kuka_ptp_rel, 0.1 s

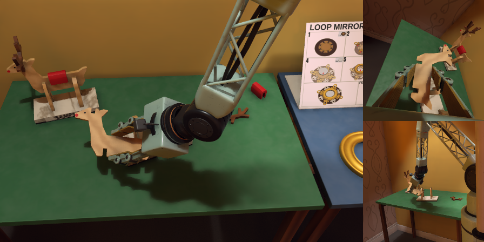R joints 27 46 119 2 -32 -33, 838 -421 143, 64 -35 -69, -8 -92 39, 59. Torso joints 153. Camera 713 159 856, -5 -68 -73, -100 7 1

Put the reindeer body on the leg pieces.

PTP_REL {A1 0.39, A2 0.10, A3 2.40, A4 0.47, A5 -4.91, A6 -3.34}
GRIP(49.6)
